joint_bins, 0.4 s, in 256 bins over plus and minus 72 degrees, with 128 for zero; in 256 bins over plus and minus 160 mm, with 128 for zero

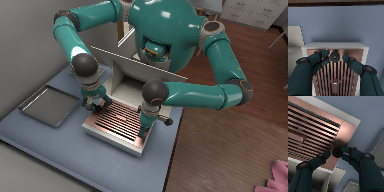R joints 109 45 -71 82 -89 93 -59, 564 -80 96, -2 0 -100, 50 -87 0, 26, tips 0 -22 145, 12 21 146, -12 21 146. L joints 98 52 -57 90 -95 99 59, 554 143 94, 0 -1 -100, 100 1 0, 32, tips 0 25 145, 12 -24 147, -12 -24 147. Torso joints 391. Base. Camera 784 193 606, -58 -20 -79, -44 89 10

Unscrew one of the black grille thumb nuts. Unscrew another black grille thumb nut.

128 128 127 127 129 127 213 52 128 128 128 128 128 128 128 128 128 129 128 126 128 129 127 43 66 128 128 128 128 128 128 128 128 128 128 128 128 128
